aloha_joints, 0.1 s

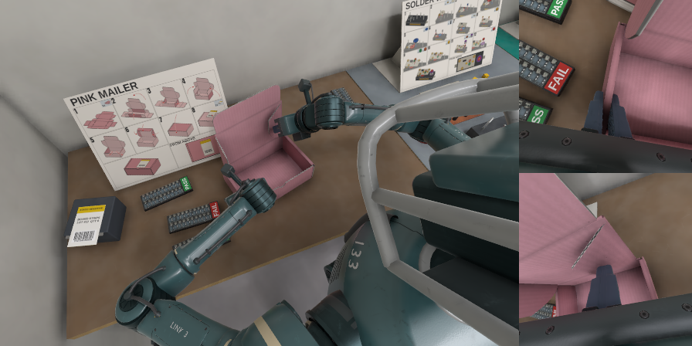R joints 56 37 -56 119 37 -85 74, 520 -110 956, 66 18 -73, -6 -96 -29, 0. L joints 61 31 -80 118 34 -91 79, 453 73 854, 53 -2 -85, -4 -100 0, 9. Torso joints 361. Base. Camera 96 217 1572, 46 -27 -85, -58 -82 -5
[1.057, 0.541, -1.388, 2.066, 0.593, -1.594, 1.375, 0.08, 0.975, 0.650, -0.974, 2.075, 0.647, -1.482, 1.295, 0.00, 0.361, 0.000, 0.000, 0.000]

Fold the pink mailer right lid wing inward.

[1.053, 0.539, -1.393, 2.057, 0.597, -1.582, 1.367, 0.00, 1.002, 0.591, -1.009, 1.999, 0.583, -1.482, 1.272, 0.00, 0.360, 0.000, 0.000, 0.000]
